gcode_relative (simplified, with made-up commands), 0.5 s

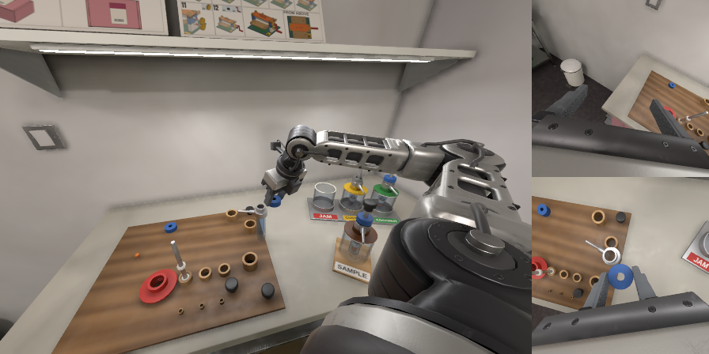R 375 -407 1059, 38 -6 -92, -16 -99 0, 41. L 450 247 1169, 82 -17 -54, -20 -98 1, 110. Base. Head -48 29. Camera 101 -67 1370, 59 -65 -48, -74 -67 0

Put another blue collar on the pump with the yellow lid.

T1 G91 G1 X-21.9 Y-119.3 Z27.1 A0.0 B-0.1 C-7.0 S31.2
